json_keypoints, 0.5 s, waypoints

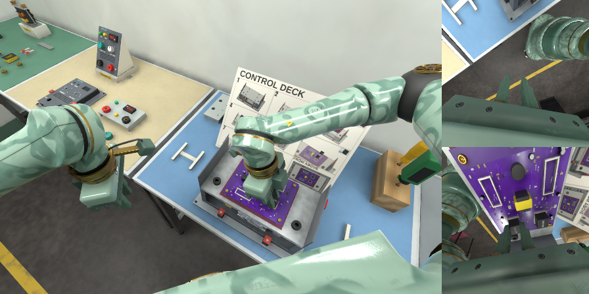R 274 -191 157, -27 -27 -93, 70 -71 1, 19. L 333 143 222, -2 1 -100, -100 1 2, 22. Base. Camera 113 -18 644, 58 -14 -80, -24 -97 0
{"right": {"points": [306.4, -158.1, 268.5, 260.9, -176.6, 157.3, 288.0, -204.4, 157.6]}, "left": {"points": [335.4, 142.2, 342.1, 311.8, 143.2, 222.7, 353.5, 142.6, 221.7]}, "base": [0.0, 0.0, 0.000]}

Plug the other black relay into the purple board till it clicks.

{"right": {"points": [305.8, -158.4, 255.8, 266.8, -183.6, 144.7, 280.8, -197.9, 144.9]}, "left": {"points": [335.3, 141.9, 342.3, 311.6, 143.0, 222.8, 353.3, 142.3, 221.8]}}
